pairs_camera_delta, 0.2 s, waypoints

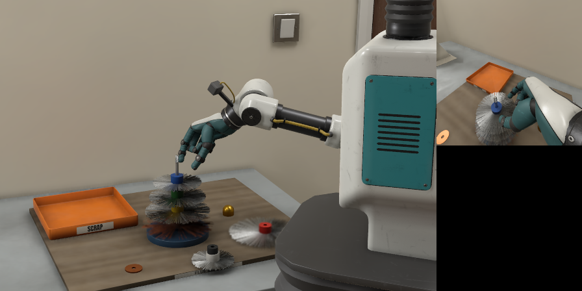R -69 35 1631, -45 89 -4, -56 -24 79, 28, tips 15 17 125, 15 76 125, 6 44 74, -10 40 66, -22 39 60. Base. Camera 1468, 0 -96 -29

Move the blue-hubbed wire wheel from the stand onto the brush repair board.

position x=-22 y=+10 z=-11 rotation rx=+0.3 ry=+0.2 rz=+0.0 grip=-1 thumb thumb_x=+0 thumb_y=+0 thumb_z=-1 index index_x=+0 index_y=+0 index_z=+0 middle middle_x=+0 middle_y=+0 middle_z=+0 ring ring_x=+0 ring_y=+0 ring_z=+0 little little_x=+0 little_y=+0 little_z=+0 | base forward=+0 left=+0 turn_left=+0.0
